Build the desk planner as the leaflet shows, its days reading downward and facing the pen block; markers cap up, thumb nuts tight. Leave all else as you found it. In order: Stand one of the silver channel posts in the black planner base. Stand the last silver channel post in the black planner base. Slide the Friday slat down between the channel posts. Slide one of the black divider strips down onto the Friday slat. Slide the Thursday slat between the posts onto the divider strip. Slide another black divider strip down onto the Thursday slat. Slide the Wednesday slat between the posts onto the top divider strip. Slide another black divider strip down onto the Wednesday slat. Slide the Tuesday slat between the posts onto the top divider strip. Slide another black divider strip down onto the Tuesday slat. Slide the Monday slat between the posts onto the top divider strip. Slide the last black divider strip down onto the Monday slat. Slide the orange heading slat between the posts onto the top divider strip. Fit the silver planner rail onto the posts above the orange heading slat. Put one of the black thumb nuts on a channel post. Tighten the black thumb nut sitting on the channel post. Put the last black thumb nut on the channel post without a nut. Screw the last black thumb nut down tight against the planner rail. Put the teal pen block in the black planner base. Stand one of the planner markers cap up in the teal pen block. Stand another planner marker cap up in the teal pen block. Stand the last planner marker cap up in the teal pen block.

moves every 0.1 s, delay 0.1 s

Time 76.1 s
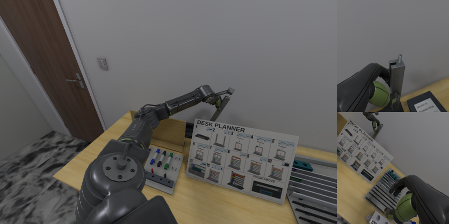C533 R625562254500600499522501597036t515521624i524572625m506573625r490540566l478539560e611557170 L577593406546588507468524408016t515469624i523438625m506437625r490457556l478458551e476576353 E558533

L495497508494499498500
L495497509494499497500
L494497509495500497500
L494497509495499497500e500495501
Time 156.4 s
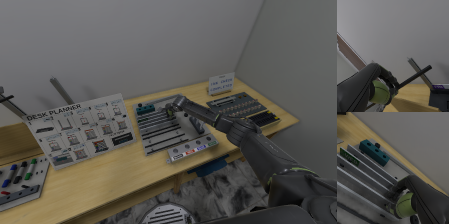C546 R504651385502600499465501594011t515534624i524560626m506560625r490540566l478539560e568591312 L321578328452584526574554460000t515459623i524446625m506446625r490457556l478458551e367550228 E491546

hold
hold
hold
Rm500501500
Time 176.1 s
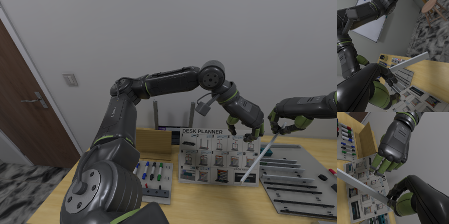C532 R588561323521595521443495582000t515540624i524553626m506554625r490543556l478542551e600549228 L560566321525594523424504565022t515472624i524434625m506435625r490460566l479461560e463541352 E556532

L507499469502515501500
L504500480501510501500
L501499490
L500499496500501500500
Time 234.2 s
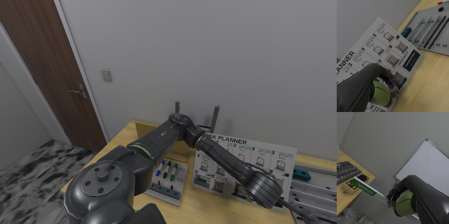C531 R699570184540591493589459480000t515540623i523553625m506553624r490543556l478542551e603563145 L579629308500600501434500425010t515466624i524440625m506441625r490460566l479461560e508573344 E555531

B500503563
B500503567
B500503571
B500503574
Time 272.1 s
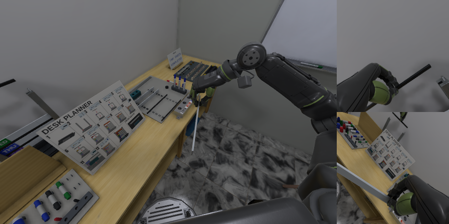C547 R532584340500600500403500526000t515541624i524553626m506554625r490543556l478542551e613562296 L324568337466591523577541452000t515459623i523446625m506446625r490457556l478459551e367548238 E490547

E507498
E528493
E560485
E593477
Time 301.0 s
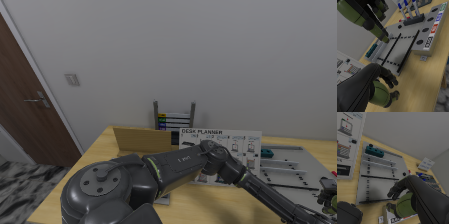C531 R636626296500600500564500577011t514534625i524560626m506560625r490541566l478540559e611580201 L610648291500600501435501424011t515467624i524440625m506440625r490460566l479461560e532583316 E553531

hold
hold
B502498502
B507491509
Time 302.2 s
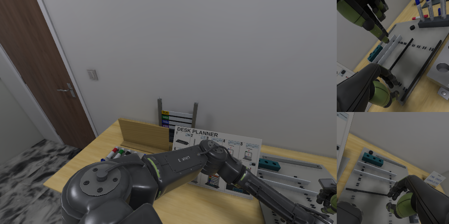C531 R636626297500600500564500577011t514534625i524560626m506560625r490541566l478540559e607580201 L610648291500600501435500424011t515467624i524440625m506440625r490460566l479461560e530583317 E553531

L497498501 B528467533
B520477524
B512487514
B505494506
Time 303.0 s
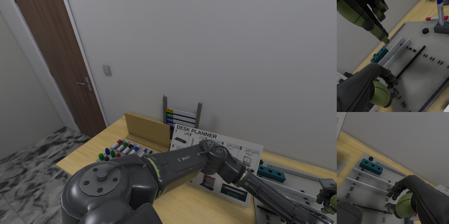C532 R637624296501600500564499577011t514533625i524560626m506560625r490541566l478540559e612580200 L611647291501600500435501424011t515467624i524440625m506440625r490460566l479461560e535583316 E553531

B522451541
B524447544
R497498501500500500500 B525446546
B524448546
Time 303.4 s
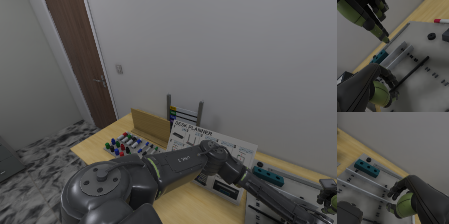C531 R636626297499600500564500576011t514533625i524560626m506560625r490541566l478540559e607580202 L610648291500600500435500424011t515467624i524440625m506440625r490460566l479461560e531583317 E553531

B522452542
B519458537
R498498500 B515467529
B510477520
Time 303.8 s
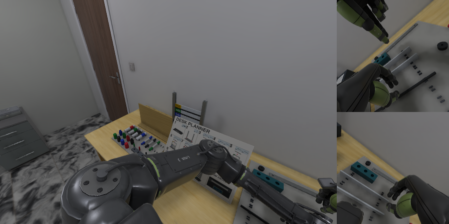C531 R635626297499600500564500576011t514534625i524560626m506560625r490541566l478540559e608580202 L609648292500600500435500424011t515467624i524440625m506440625r490460566l479461560e530583318 E553531

B505488510
hold
hold
hold
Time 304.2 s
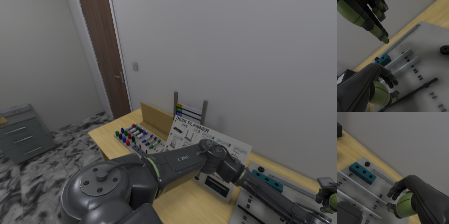C531 R635625297500600500564500577011t514534625i524560626m506560625r490541566l478540559e610580202 L609648292500600500435500424011t515467624i524440625m506440625r490460566l479461560e531583317 E553531

hold
hold
hold
hold
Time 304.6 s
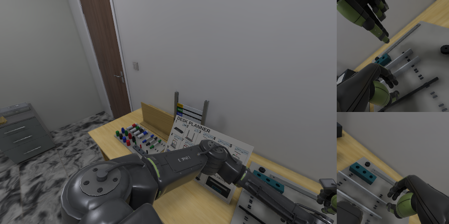C531 R636626296500600500565500576011t514534625i524560626m506560625r490541566l478540559e611580202 L610648291500600500435500424011t515467624i524440625m506440625r490460566l479461560e532583316 E553531

hold
hold
hold
E492503
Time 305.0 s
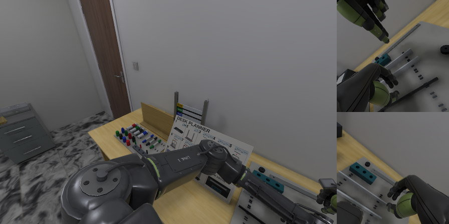C531 R636625296500600500564500576011t514534625i524560626m506560625r490541566l478540559e611580201 L610648291500600500435500424011t515467624i524440625m506440625r490460566l479461560e532583316 E553531

E469508
E438516
E405524
E378531
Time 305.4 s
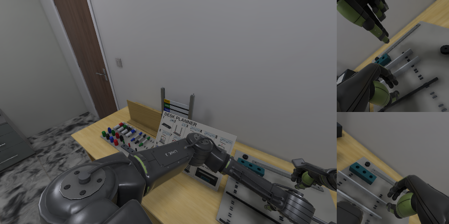C534 R624625318500600500551500586011t514533625i524560626m506560625r490541566l478540559e614579220 L599647308500600500448500414011t515467624i524440625m506440625r490460566l479461560e518582320 E544534

E361536
E356537
E364535
E385529
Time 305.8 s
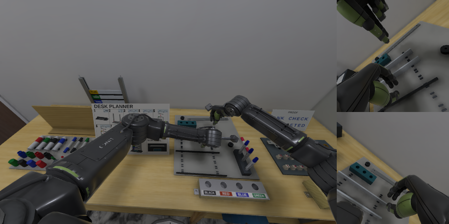C543 R553621373500600500495500600011t514534625i524560626m506560625r490541566l478540559e599576286 L537644351500600500505500400011t515467624i524440625m506440625r490460566l479461560e463579316 E510543

E415522
E450513
hold
hold
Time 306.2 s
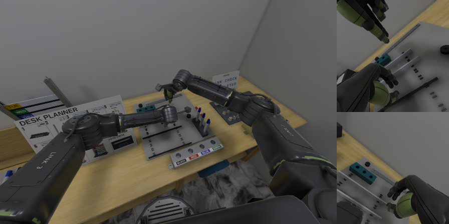C548 R500620383500600500461500592011t514534625i524560626m506560625r490541566l478540559e573574318 L493642357500600500539500408011t515467624i524440625m506440625r490460566l479461560e435577299 E490548

hold
hold
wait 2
L501499495500501500500
L503500491
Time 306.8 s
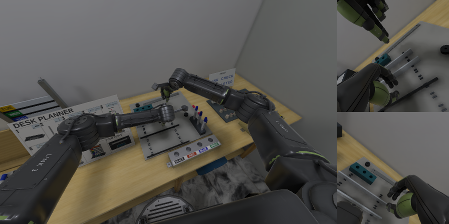C548 R497619383500600500459500591011t514534625i524560626m506560625r490541566l478540559e572574319 L491642357500600500541500409011t515467624i524440625m506440625r490460566l479461560e434577298 E489548

L503500490500501500500
L502499491500502499500
L501499494
hold
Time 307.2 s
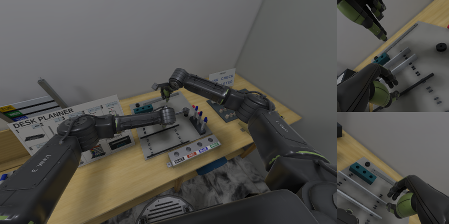C548 R497619383500600500459500591011t514534625i524560626m506560625r490541566l478540559e572574319 L492642354500600500539500408011t515467624i524440625m506440625r490460566l479461560e433578297 E489548

hold
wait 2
L499508499
L498517500
L497522500
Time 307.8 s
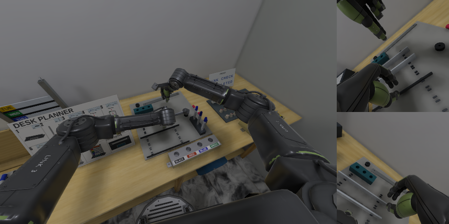C548 R497619383500600500459500591011t514534625i524560626m506560625r490541566l478540559e572574319 L492643354500600500538500408011t515467624i524440625m506440625r490460566l479461560e433578297 E489548

L498523500500500499500
L498519499
L499513498e505504499
L500506498
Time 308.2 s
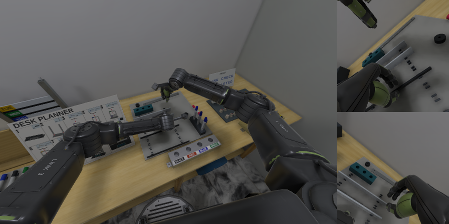C548 R497619383500600500459500591011t514534625i524560626m506560625r490541566l478540559e572574319 L491653354501600499538499408011t515467624i524440625m506440625r490460566l479461560e435584295 E489548

hold
L499499499
hold
Lt500496500i500505500m500505500
hold
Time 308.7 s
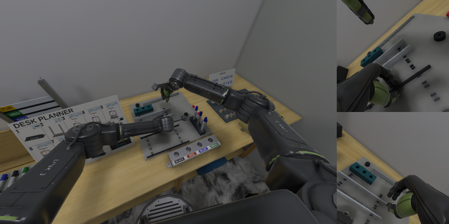C548 R497620383500600500459500591011t514534625i524560626m506560625r490541566l478540559e572574319 L492655354501600500538499408011t515466624i524440625m506440625r490460566l479461560e435584295 E489548

Li500505500m500505500
Lt500497500i500505500m500505500
Lt500496500i500501500m500501500
Lt501491497i499505498m500505497l500500499
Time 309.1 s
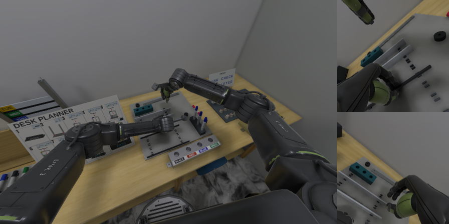C548 R497620383500600500459500591011t514534625i524560626m506560625r490541566l478540559e572574319 L491655354501600500538499408003t515463624i524445626m506445626r490460566l479461560e435584295 E489548

Lt504471486i496515493m499514491r500500497l500500498
Lt507456470i494525486m498523484l501500497
Lt508454466i493527484m497525483r500500497
Lt508454467i493528484m496526483r500500497l501500497
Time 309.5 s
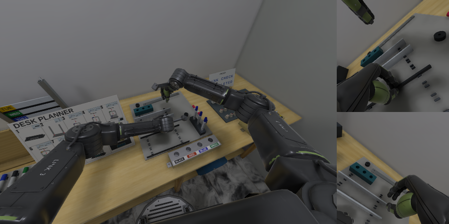C548 R497620383500600500459500591011t514534625i524560626m506560625r490541566l478540559e572574319 L491655354501600500538499408000t515459623i523446625m507446625r490460564l479461557e435584295 E489548

Lm497527482r500500497
Lr500500497l500500498
Lr500500497l500500498
L500498498
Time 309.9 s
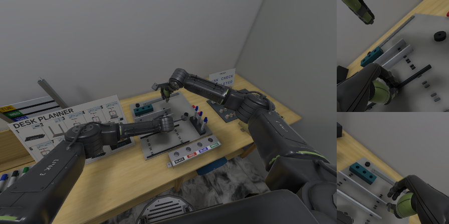C548 R497620383500600500459500591011t514534625i524560626m506560625r490541566l478540559e572574319 L491655354501600500538499408000t515459623i524446625m506446625r491460560l479461555e435584295 E489548

L500493498r500499497l500499498
L500486499
L500475498
L497466498500499500500r499499499l500499499
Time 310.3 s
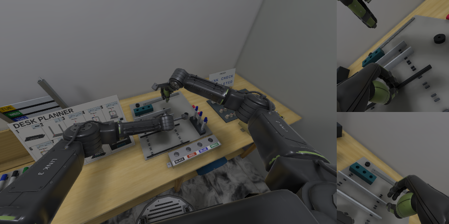C548 R497620383500600500459500591011t514534625i524560626m506560625r490541566l478540559e572574319 L492652354501600500538499408000t515459623i524446625m506446625r491459557l479460552e435583296 E489548

L486459495501498501500
R499500499 L474456491502497502500e472477502
R499505498 L462457486503496503500r500498499l500499499e463476498
R500512496 L454458483503495503500e458477493
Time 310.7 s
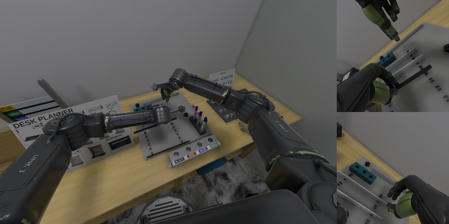C548 R497620383500600500459500591011t514534625i524560626m506560625r490541566l478540559e572574319 L484634351499600502541502409000t515459623i524446625m507446625r490458557l478459552e427575297 E489548

R502521494500501500500 L451460481503494503500e458478489
R502527493 L451460481504494504500e459478486
R503531492501501500500 L452461482504494504500e463479484
R503530492501502500500 L452461482503494504500e464479481
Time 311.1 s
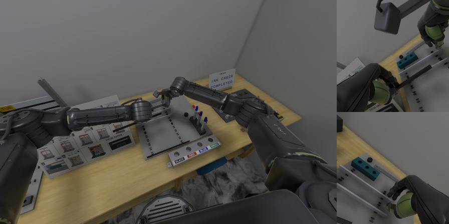C548 R498630381500600500460500592011t514534625i524560626m506560625r490541566l478540559e573578318 L464617344494599508548510413000t515459623i524446625m507446625r490457556l478458551e409565292 E489548

R502523494 L451460482503494504500e463478477
R501516496 L451460482503494504500e464477474
R501507497 L451461482504494504500e466478471
L452462482504494504500
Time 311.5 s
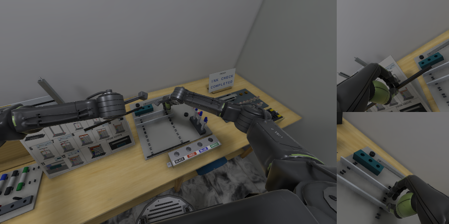C548 R499640379500600500461500592011t514533625i524560626m506560625r490541566l478540559e573583316 L442599336488598513555517418000t515459623i524446625m507446625r490457556l478458551e393555283 E489548

R500499499 L450464483504494504500
L448468485503494504500
L445472488504494504500
L443476491504493505500e476493457
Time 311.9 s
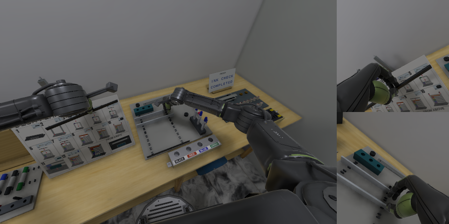C548 R499640379500600500461500592011t514533625i524560626m506560625r490541566l478540559e573583316 L420585330481597517561525425000t515459623i524446625m507446625r490457556l478458551e379548267 E489548

L441480493504493505500e480496457
L440485495504493504500e484498458
R501499499 L439491497505494504500
L439494500505494505500
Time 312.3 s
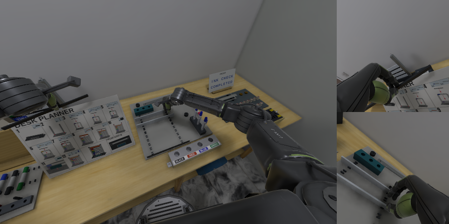C548 R499640379500600500461500592011t514533625i524560626m506560625r490541566l478540559e574583316 L393577328473594521566534433000t515459623i524446625m507446625r490457556l478458551e370547247 E489548

L438497501505493505500
L439498502505493505500
L439499503505494505500
L439499503505494504500
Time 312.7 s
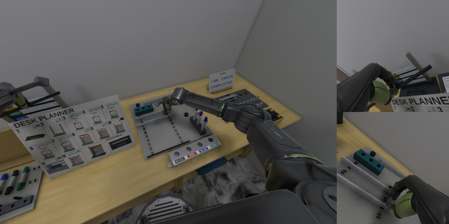C548 R499640379500600500461500592011t514533625i524560626m506560625r490541566l478540559e574583316 L365577329465590524570543443000t515459623i524446625m507446625r490457556l478458551e367550234 E489548

L439499502505494504500
L440499502505494505500
Re499501500 L445499503505494504500e500499501
L452499503504495503500
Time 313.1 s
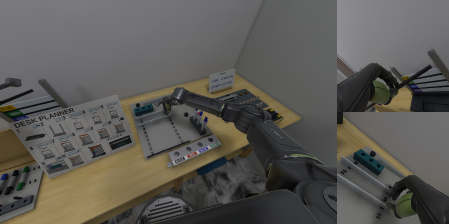C548 R499640380500600501461500592011t514534625i524560626m506560625r490541566l478540559e574583316 L337577330457586526572550452000t515459623i524446625m507446625r490457556l478458551e367551228 E489548

L465497502503496503500
L478498501502497503500
L490498501
hold
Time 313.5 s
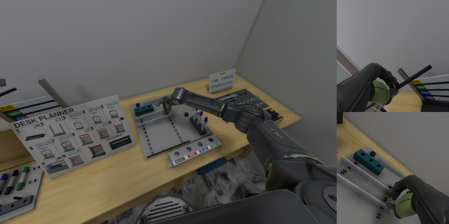C548 R500640379500600500461500592011t514534625i524560626m506560625r490541566l478540559e574583316 L323576331452584527572555458000t515459623i524446625m507446625r490457556l478458551e367551229 E489548

L503498500501500500500
hold
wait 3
L502498500t509455468i492528483m497527481
R503499500 L504498500
